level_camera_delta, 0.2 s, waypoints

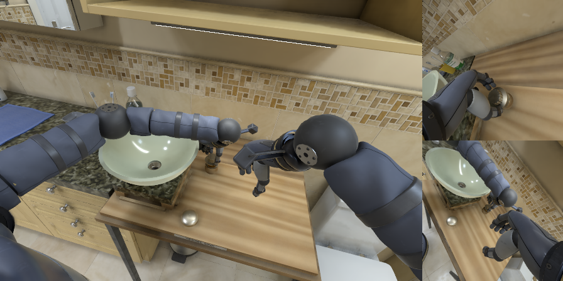R 115 348 300, 0 100 1, -28 -1 96, 47, tips 15 15 124, 21 78 125, 4 78 125, -13 79 122, -27 80 110. L 43 520 554, 0 100 0, 40 0 -92, 49, tips 15 -15 124, 24 -79 125, 6 -79 125, -10 -40 66, -21 -39 59. Camera 1481, 5 62 78, 100 -7 0

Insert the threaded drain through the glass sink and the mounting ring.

R500500500500500500501t500499500i500500500m500500500r500500500l500500500 L500500500500500500492t499497500i500505500m500505500r500500500l500500500
